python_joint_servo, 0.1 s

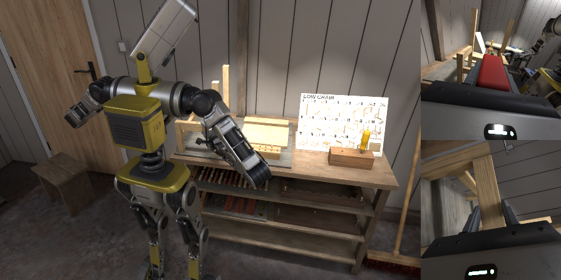R joints -18 44 -34 122 -162 -9 -86, 339 -69 940, 68 73 0, 1 0 100, 44. L joints 2 54 -1 82 -34 87 -93, 394 302 1027, 16 -99 3, -99 -16 0, 42. Torso joints 471. Base. Camera -750 -577 1620, 78 34 -53, 37 -93 -4
right.servo_j([-0.311, 0.762, -0.601, 2.129, -2.831, -0.162, -1.493])
right.gripper.move(0.044)
left.servo_j([0.038, 0.941, -0.017, 1.436, -0.594, 1.512, -1.631])
left.gripper.move(0.042)
torso.move(0.471)
base.move(0.000, 0.000, 0.000)

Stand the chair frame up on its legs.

right.servo_j([-0.313, 0.766, -0.601, 2.129, -2.826, -0.164, -1.488])
right.gripper.move(0.034)
left.servo_j([0.037, 0.941, -0.016, 1.439, -0.592, 1.511, -1.629])
left.gripper.move(0.032)
